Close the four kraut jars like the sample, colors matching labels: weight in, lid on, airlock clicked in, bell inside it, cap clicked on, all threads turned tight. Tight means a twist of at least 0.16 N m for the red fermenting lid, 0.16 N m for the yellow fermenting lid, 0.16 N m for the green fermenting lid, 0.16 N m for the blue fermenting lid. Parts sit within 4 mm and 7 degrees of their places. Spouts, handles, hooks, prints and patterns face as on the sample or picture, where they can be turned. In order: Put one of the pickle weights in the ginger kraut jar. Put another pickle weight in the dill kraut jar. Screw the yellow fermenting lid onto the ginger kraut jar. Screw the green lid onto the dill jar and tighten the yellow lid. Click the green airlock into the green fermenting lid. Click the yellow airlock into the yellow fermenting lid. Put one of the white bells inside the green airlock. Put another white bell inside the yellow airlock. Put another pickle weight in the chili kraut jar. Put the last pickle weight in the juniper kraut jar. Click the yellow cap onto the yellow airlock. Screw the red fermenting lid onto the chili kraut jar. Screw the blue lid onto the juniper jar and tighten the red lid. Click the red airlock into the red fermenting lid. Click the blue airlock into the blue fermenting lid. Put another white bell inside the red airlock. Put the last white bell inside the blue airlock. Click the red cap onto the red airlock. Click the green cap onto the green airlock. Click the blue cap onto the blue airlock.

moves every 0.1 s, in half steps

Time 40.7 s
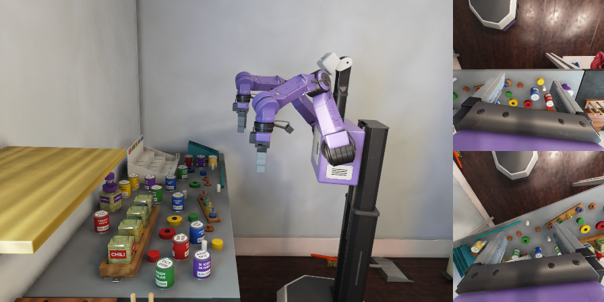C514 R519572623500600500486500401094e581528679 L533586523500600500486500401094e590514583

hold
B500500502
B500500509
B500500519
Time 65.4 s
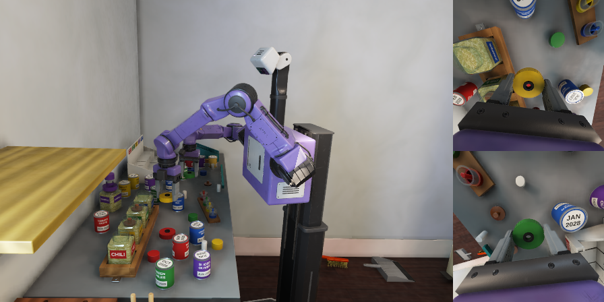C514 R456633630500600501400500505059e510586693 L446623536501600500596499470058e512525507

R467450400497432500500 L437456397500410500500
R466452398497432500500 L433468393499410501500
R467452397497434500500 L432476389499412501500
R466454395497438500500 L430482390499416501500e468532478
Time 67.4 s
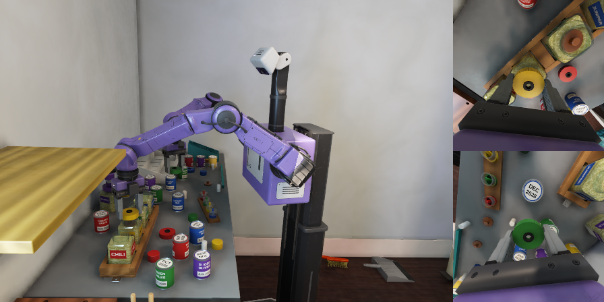C514 R445616594500600500423500437059e482547668 L423625498500600500576500565058e501538501

L500518500500528500500
L500508500500556500500
L501502501500592500500
L500502500500618500500
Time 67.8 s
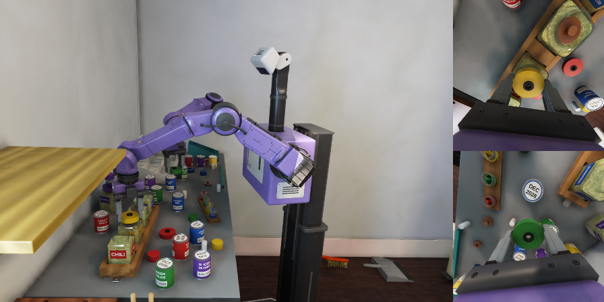C514 R445616594500600500423500437059e482547668 L423627498500600499591500542058e500539499

L500502500501634499500e502508452
L501502501500638500500
L501502501500640500500
L501502501500640500500
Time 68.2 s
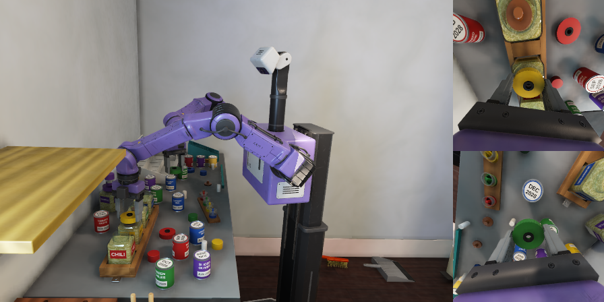C514 R445616594500600500423500437059e482547668 L423627498500600500594500465058e500540491

L501502501500642500500
L501502501500642500500e500524453
L501502499500640500500
L501502499500640500500
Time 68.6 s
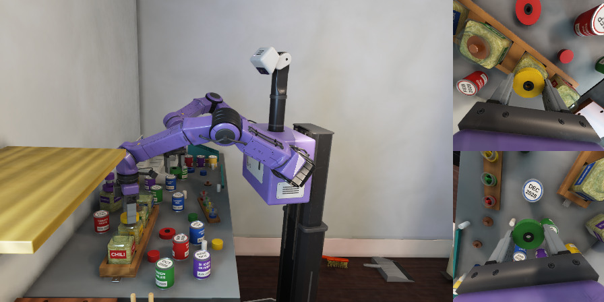C514 R445617594500600500423500437059e482548668 L423627499500600500537500407058e501543484

L501502499500640500500
L501502499500640500500e499528463
L501502499500640500500
L501502499499642501500
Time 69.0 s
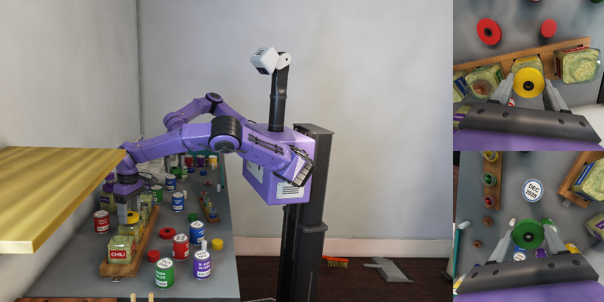C514 R445616594500600500423500437059e482547668 L423627499500600500456500410058e501548478

L501502499499642501500e498534466
L500502497499640501500
L500504497500640500500
L500504497500640500500
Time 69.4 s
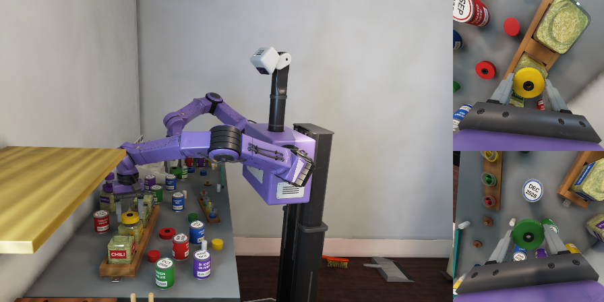C514 R445616594500600500423500437059e482547668 L423627499500600500404500472058e500553473

L500504497500640500500e499536476
L500502497500642503500
L500502497501642501500
L500504497501640501500
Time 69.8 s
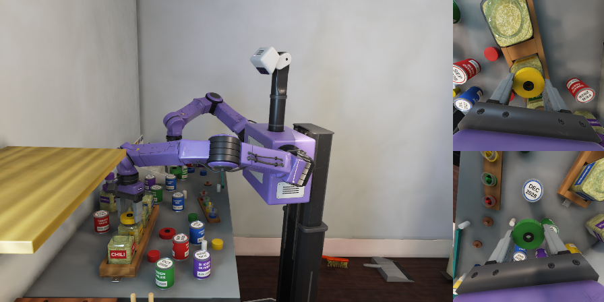C514 R445616594500600500423500437059e482547668 L423627499501600500415500552058e500559469

L501504499501640501500e499536482
L501504499500640503500
L500504500500642500500
L500504500500638500500
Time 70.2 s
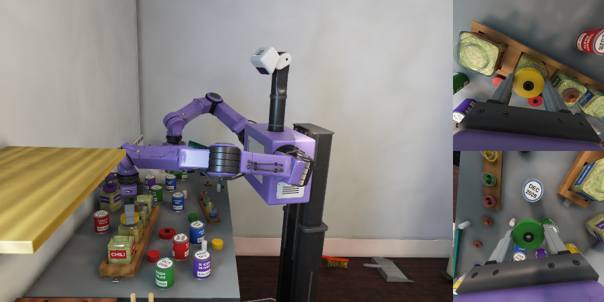C514 R445617594500600500423500437059e482547668 L423628499500600500481501598058e500564467

L501504499501622501500e498532489
L501504499501600501510
L501502499501564499500
hold
